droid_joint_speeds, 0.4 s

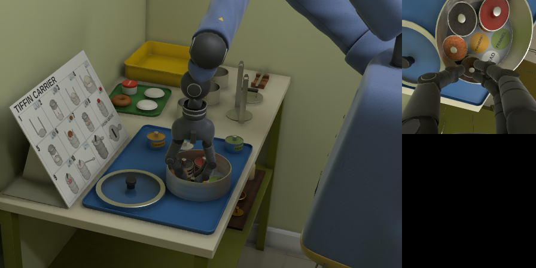R joints 119 11 -108 126 -64 16 -7, 513 84 69, 0 -1 -100, -86 -52 1, 17, tips 0 -21 177, 15 19 178, -15 19 178. Torso joints 555. Camera -228 1413 1011, 42 -77 -47, -86 -50 6

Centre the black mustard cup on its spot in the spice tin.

[0.12, 0.10, 0.04, -0.02, -0.03, 0.16, -0.25, 0.92, 0.000, 0.000, 0.000, 0.000, 0.000, 0.000, 0.000, -0.003, -0.002, -0.001]
